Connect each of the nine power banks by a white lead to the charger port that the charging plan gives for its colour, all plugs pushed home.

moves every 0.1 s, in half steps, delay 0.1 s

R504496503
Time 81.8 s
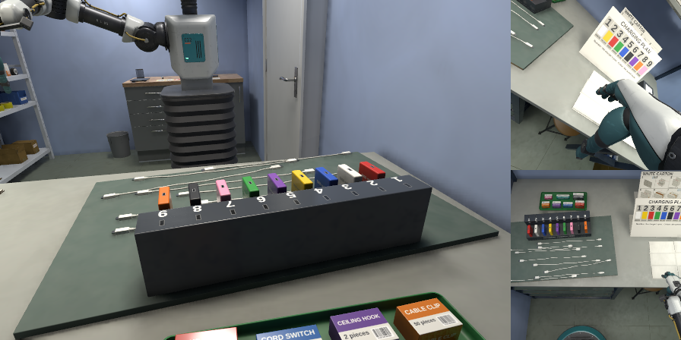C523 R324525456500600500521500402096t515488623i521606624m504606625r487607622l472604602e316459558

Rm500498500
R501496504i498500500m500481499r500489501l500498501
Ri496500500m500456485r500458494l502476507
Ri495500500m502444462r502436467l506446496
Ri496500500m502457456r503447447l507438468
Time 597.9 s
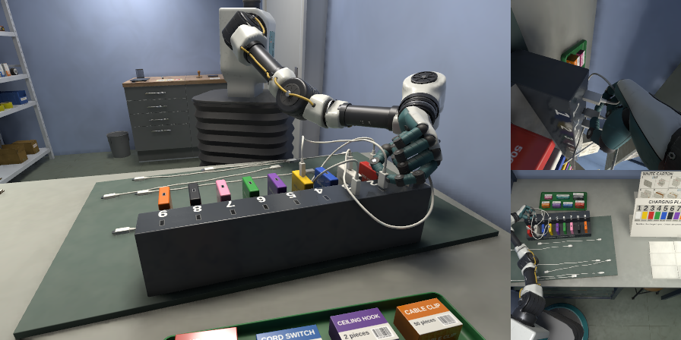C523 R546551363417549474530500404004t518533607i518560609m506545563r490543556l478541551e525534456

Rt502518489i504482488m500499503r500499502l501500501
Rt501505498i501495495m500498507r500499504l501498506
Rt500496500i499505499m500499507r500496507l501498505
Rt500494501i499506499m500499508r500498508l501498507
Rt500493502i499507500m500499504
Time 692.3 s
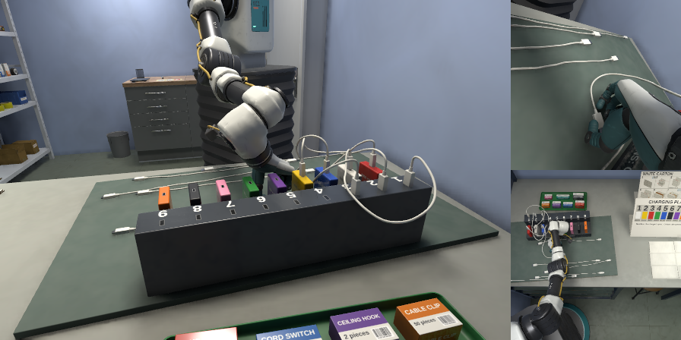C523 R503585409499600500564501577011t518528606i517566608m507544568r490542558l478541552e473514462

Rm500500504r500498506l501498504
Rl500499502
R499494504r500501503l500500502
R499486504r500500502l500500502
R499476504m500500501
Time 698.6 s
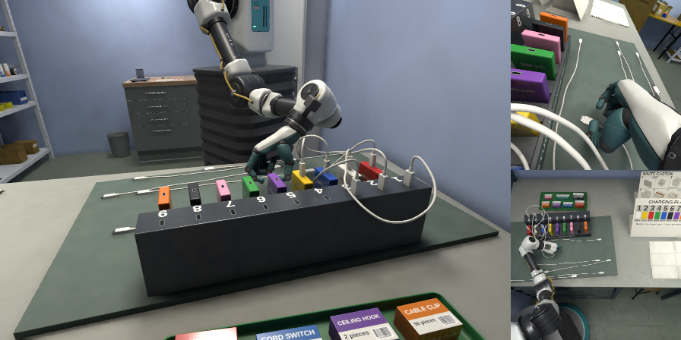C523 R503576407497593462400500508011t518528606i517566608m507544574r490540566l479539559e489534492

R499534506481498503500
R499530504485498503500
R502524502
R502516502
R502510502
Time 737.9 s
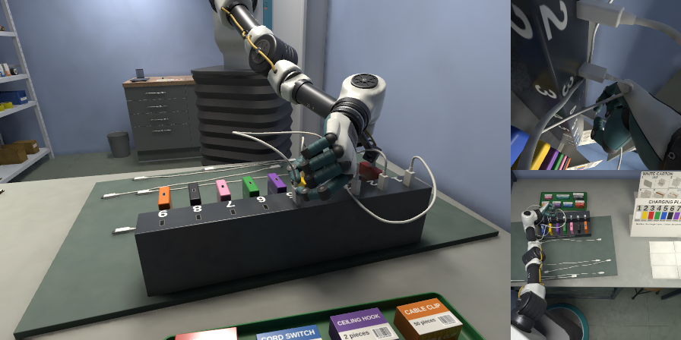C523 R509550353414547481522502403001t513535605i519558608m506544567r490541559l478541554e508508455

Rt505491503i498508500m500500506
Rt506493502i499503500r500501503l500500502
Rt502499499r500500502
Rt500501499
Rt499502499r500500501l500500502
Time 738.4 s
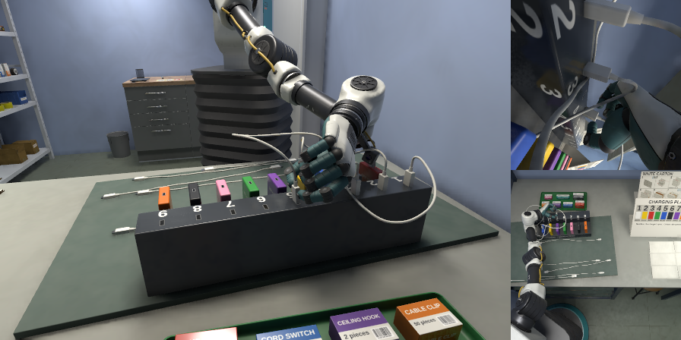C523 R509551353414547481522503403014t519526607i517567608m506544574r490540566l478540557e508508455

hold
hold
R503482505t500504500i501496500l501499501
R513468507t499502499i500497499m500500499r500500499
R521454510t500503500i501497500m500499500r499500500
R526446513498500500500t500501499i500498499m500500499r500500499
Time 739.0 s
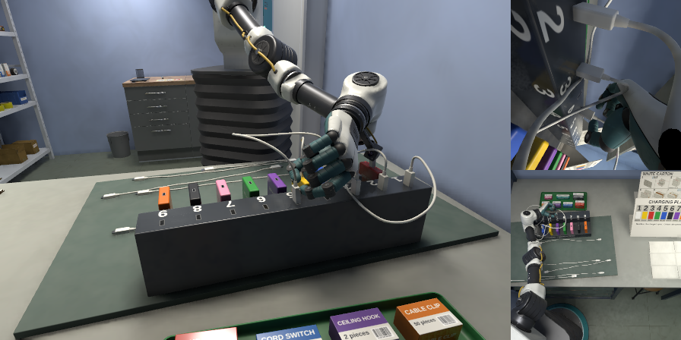C523 R511547354414547481523503403010t517529606i518564607m506544574r490540566l479539560e508508455

R525434517t500501500i500499500m500500501r500500501
R525424519t500501499i500498499m500501500r500500499
R516426523500502502500t500499500i500500501m500500501r500500501
R509432528t500500501r500501500
R503446527t500500501r500501500
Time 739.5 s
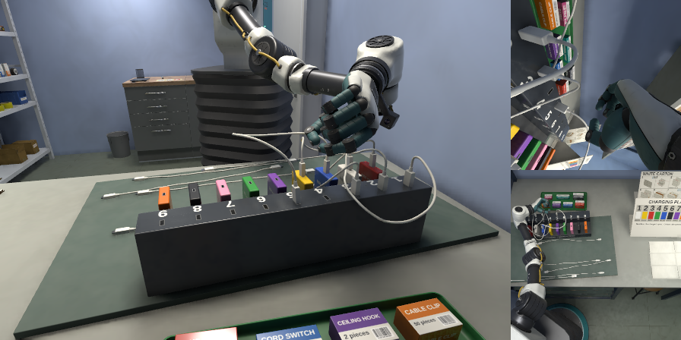C523 R517531357414547481522502403008t518530606i518563608m506544574r490540566l479539560e507510455

R500460522502500500500r500500499
R499478514r500499500
hold
R499496504
hold
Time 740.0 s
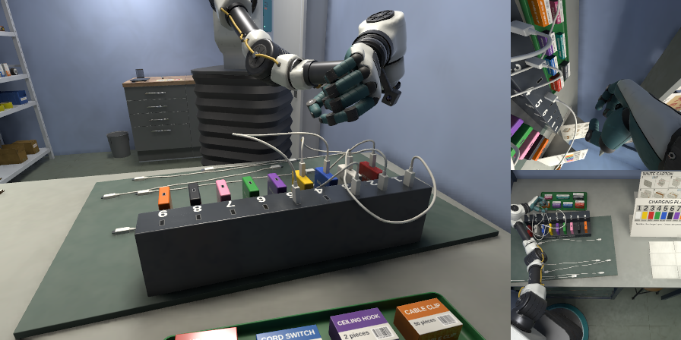C523 R518525361414547482522503403008t517530607i518563608m506543574r490540566l479539560e506511455

hold
Rr500501500
hold
R500498502
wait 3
R506478511
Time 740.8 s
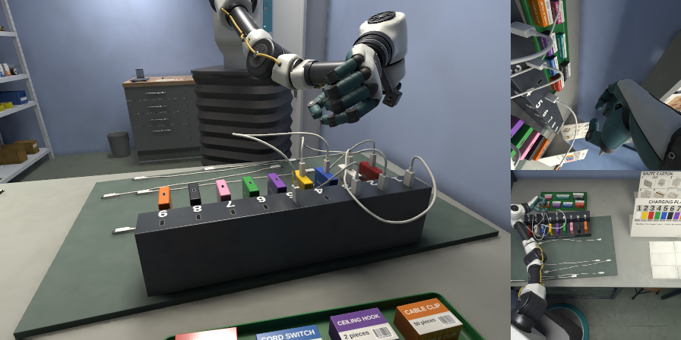C523 R518525361413547482522503403008t517530607i518563608m506543574r490540566l479539560e506510455

R514460521
R513446539499500496500
R503444558497502493500
R491454580496500491500
R483468592496498491500
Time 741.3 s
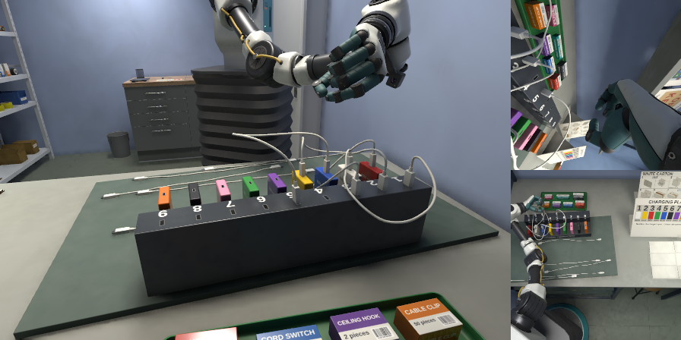C523 R520516369415549481522501402008t517530607i518563608m506543574r490540566l479539560e503515457

R481486602496492491500
R482498607495488493500
R486512609496482491500
R491518604494478487500
R500522587500472480500
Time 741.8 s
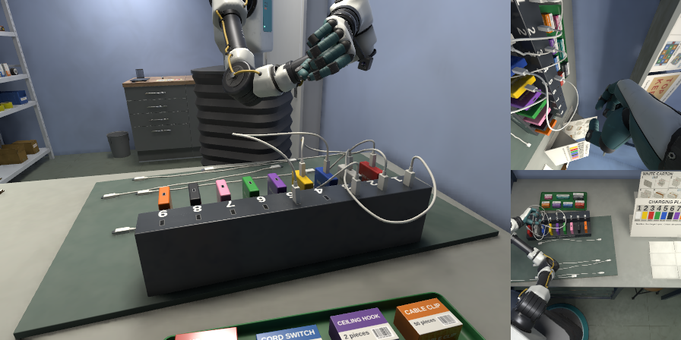C523 R517515394422555469533494406008t517530607i518563608m506543574r490540566l479539560e484527464

R510520567509470473500
R522514545520468471500
R533508531525470474500
R536504527526472480500
R535502529525476484500
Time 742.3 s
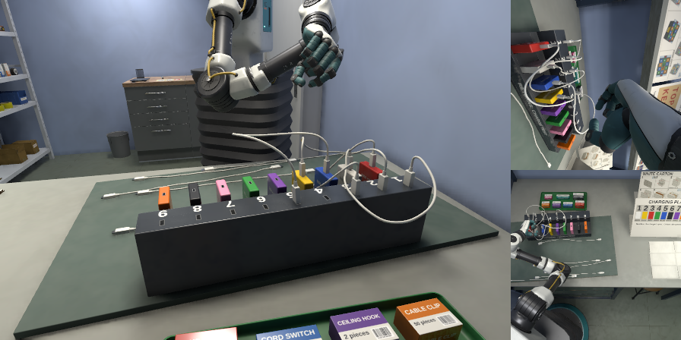C523 R522520406446574460555495417008t517530607i518563608m506543574r490540566l479539560e469525462

R527500529520482490500
R520500526514486492500
R511500516509492496500
R507498507
hold
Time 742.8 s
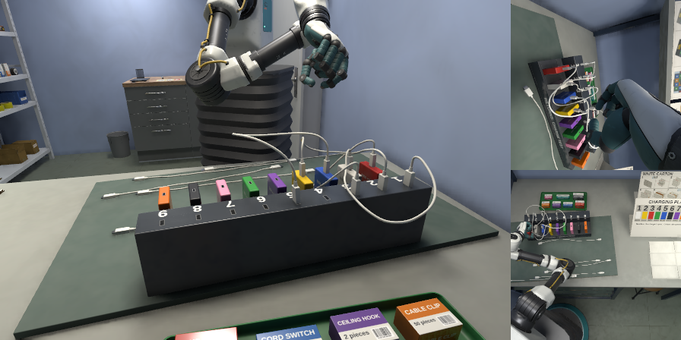C523 R527522412456582464565501424008t517530607i518563608m506543574r490540566l479539560e466521459

hold
hold
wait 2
R504498503
R506498503
hold
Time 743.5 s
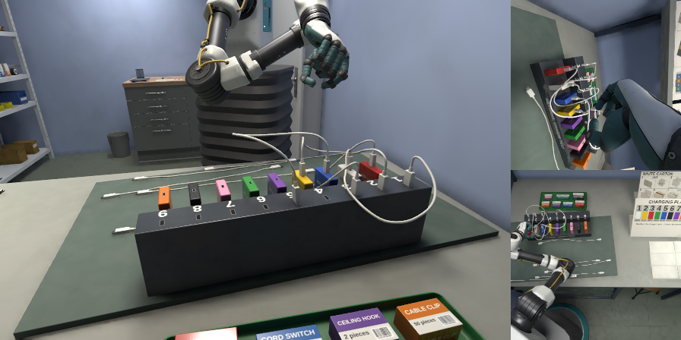C523 R528522411457583464565501424008t517530607i518563608m506543574r490540566l479539560e467522459

hold
hold
hold
B499499495
B497496484
B495493471
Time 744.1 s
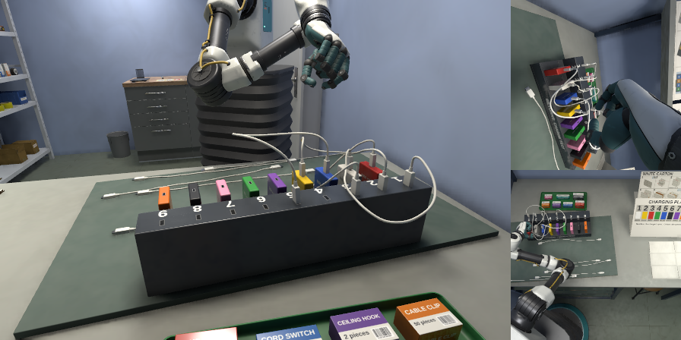C523 R526522411456582464564501423008t517530607i518563608m506543574r490540566l479539560e464522459

B492490460
B490487449
B488485440
B487484433
B485483428
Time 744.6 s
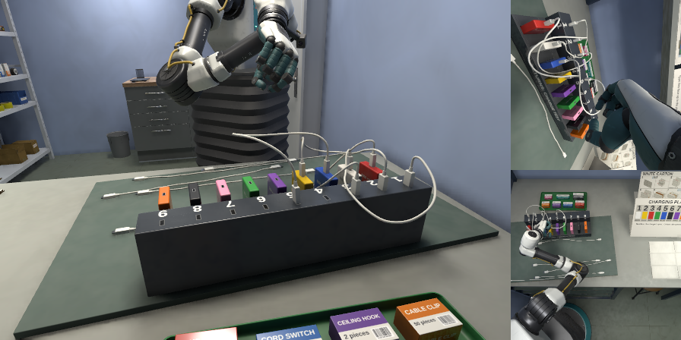C523 R490522403450582473549501413008t517530607i518563608m506543574r490540566l479539560e436522463

B485482426
B485482424
B485482424
B485483428
B487484434
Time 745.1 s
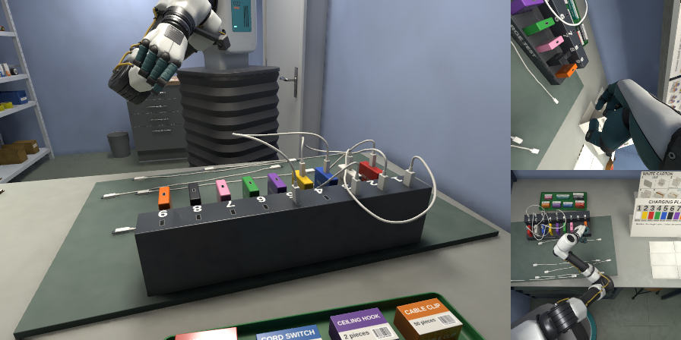C523 R434522406445583488522501403008t517530607i518563608m506543574r490540566l479539560e399522478

B488486441
B490488450
B492490459
B495493471
B497496483
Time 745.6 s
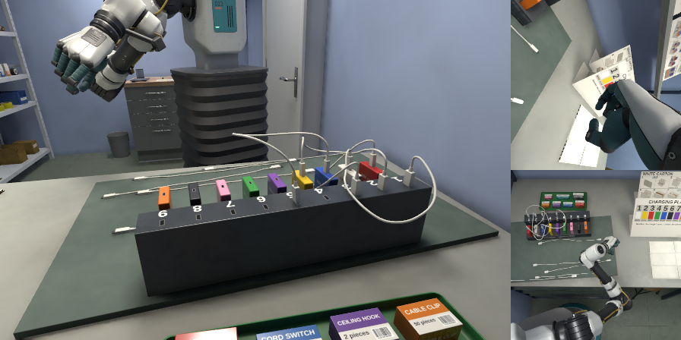C523 R397521417444583499503501400008t517530607i518563608m506543574r490540566l479539560e379522493

hold
hold
hold
hold
hold
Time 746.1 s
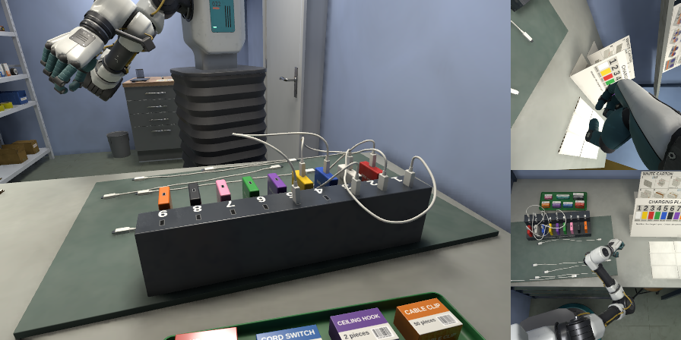C523 R394521418443582500501501400008t517530607i518563608m506543574r490540566l479539560e378522493

hold
hold
hold
hold
R511518496501494496500
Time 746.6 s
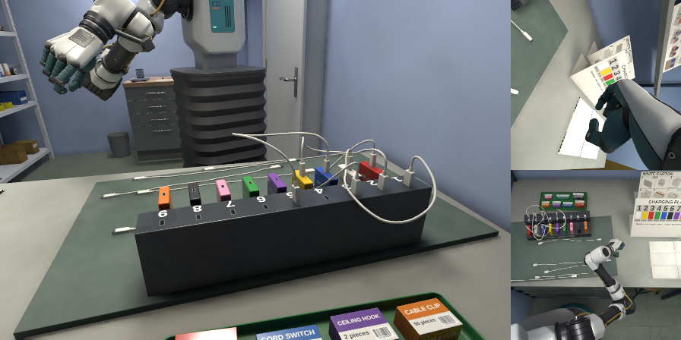C523 R394522418443582500501501400008t517530607i518563608m506543574r490540566l479539560e378522493

R516540491501488492500
R522566490502484488500
R528580493503482486500
R534594494503478482500
R536600494504476478500
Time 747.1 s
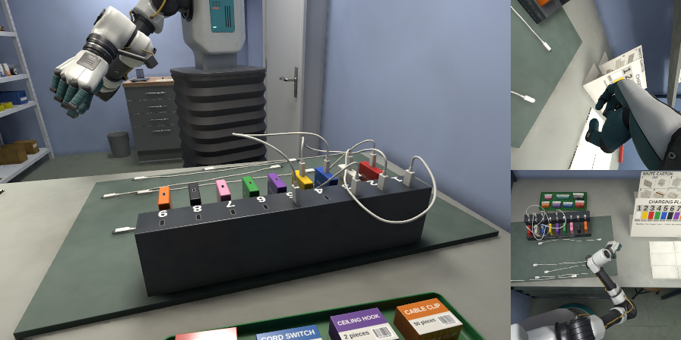C523 R399539415452588495515503401008t517530607i518563608m506543574r490540566l479539560e375524501

R536604494506474477500
R535602496506474477500
R531592498504478478500
R527578499502482480500
R520560500499486486500
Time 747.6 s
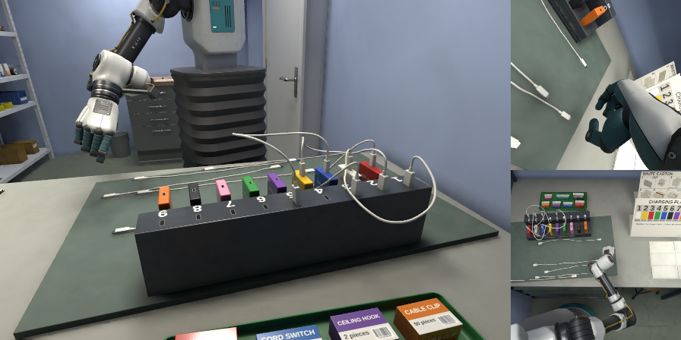C523 R408564414471595492535502406008t517530607i518563608m506543574r490540566l479539560e374528510

R514542501498490489500
R510522502
hold
hold
hold
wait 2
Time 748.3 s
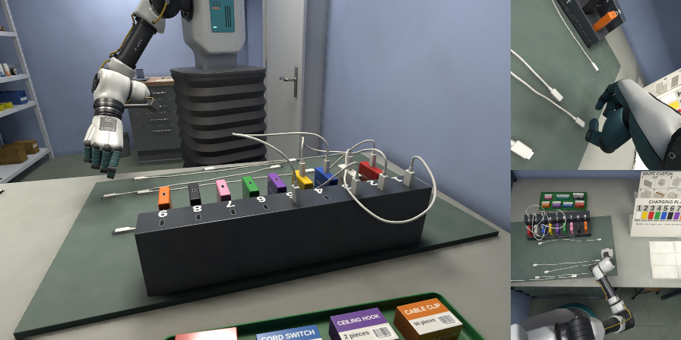C523 R410570414476596490539500408008t517530607i518563608m506543574r490540566l479539560e375529512

R500498500
hold
hold
R502496500
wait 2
R498514502501500494500
R494532501500500490500
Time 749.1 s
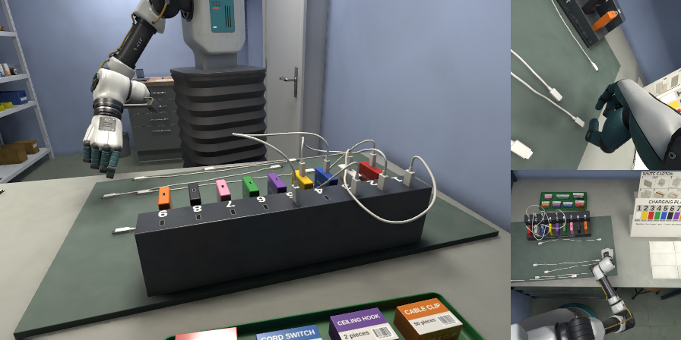C523 R409570414477597490539499408008t517530607i518563608m506543574r490540566l479539560e375529512

R490548500500500488500
R490552500501500486500
R494542501500500490500
R498528502
R502516502
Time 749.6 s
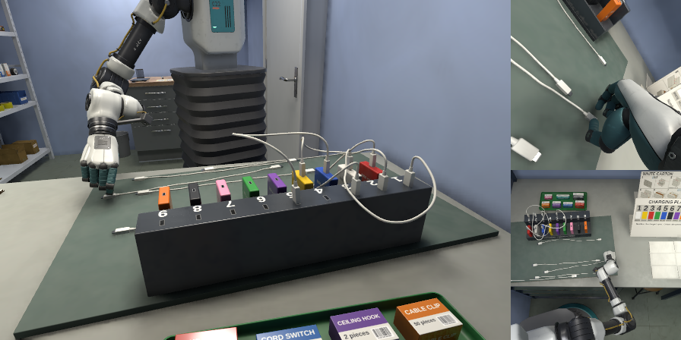C523 R407582414486598490539496408008t517530607i518563608m506543574r490540566l479539560e374529515

R502512500
R502508500
R502506500
hold
hold
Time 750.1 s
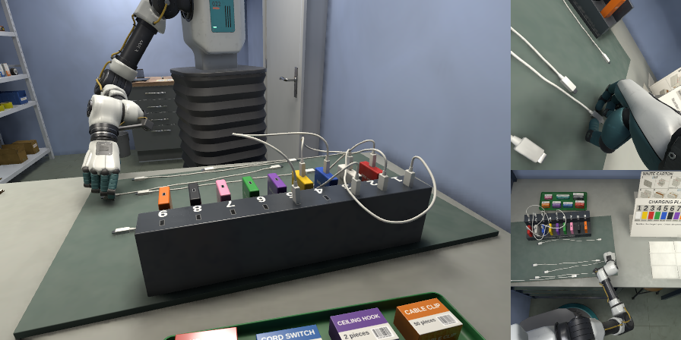C523 R407584414486598490539496408008t517530607i518563608m506543574r490540566l479539560e376531516

hold
Rt500505500i500495500
hold
Ri501494500
Ri501494500
Rt500498499i500498499
